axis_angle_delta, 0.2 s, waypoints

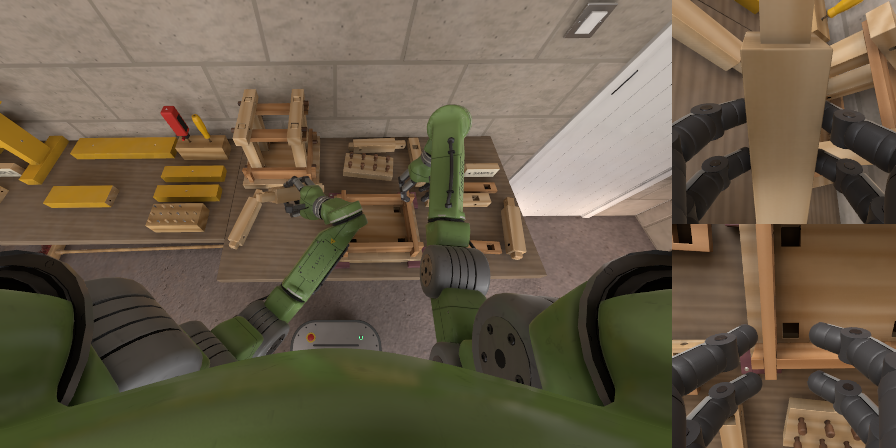R 515 -240 200, -1 0 -100, -3 100 0, 32, tips 18 -24 147, 18 24 146, -18 24 147, -18 -24 147. L 515 132 200, 60 63 -49, 67 -8 73, 36, tips 19 24 146, 18 -27 146, -18 -27 146, -18 25 146. Base. Head 0 63. Camera 98 -1 819, 45 0 -89, 0 -100 0

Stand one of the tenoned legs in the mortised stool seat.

right position: -0.2 0.1 0.1; rotation: -0.80 -0.59 -0.02 0.1; gripper: 3.2; thumb: 0.0 0.0 0.0; index: 0.0 0.0 0.1; middle: 0.0 0.0 0.0; ring: 0.0 0.0 0.0
left position: 0.1 -2.2 0.3; rotation: 0.68 0.01 -0.73 6.0; gripper: 2.2; thumb: 0.0 -2.7 -1.2; index: 0.0 4.1 -2.0; middle: 0.0 4.0 -2.0; ring: 0.0 -3.9 -1.9
base: -0.1 0.1 0.0
